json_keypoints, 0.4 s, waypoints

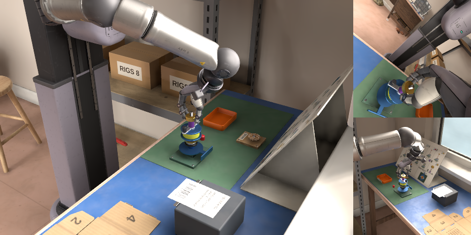R 447 -83 131, 1 0 -100, -97 23 -1, 28, tips 12 18 104, 21 57 105, 6 60 105, -8 36 47. Base. Camera 932 -831 652, -50 70 -51, 82 57 -1
{"arm": {"points": [446.4, -82.6, 250.6, 470.6, -88.4, 130.7, 423.7, -77.6, 130.4], "thumb": [12.1, 17.8, 104.1], "index": [20.5, 57.4, 105.4], "middle": [5.6, 59.8, 105.5], "ring": [-8.2, 35.6, 47.3]}, "base": [0.0, 0.0, 0.000]}

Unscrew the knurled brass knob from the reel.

{"arm": {"points": [447.3, -79.5, 250.8, 455.7, -108.0, 131.0, 439.6, -52.2, 130.7], "thumb": [12.1, 14.5, 104.1], "index": [19.6, 64.8, 105.5], "middle": [5.6, 64.8, 105.5], "ring": [-8.2, 34.4, 53.0]}, "base": [-0.4, 0.1, 0.000]}
